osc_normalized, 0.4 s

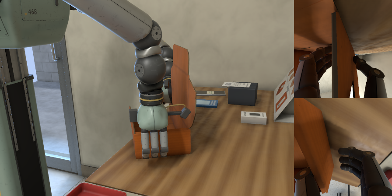R 553 -146 787, -1 1 -100, 44 -90 -1, 33, tips 0 -53 144, 23 -1 132, 0 -2 131, -23 -1 132. L 514 108 800, 21 -81 -54, 98 17 13, 52, tips 0 34 145, 23 -35 146, 0 -36 146, -23 -36 146. Base. Camera 793 -760 1135, -36 89 -28, 93 37 -5

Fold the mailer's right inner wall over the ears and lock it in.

[-0.006, -0.003, 0.045, -0.211, -0.098, -0.008, 0.47, 0.000, 0.000, 0.000, 0.000, 0.012, 0.021, 0.000, 0.017, 0.016, 0.000, 0.009, 0.016, 0.000, 0.000, 0.000, 0.000, 0.000, 0.000, 0.40, 0.000, 0.000, 0.000, 0.000, 0.000, 0.000, 0.000, 0.000, 0.000, 0.000, 0.000, 0.000, 0.000, 0.000, 0.000]
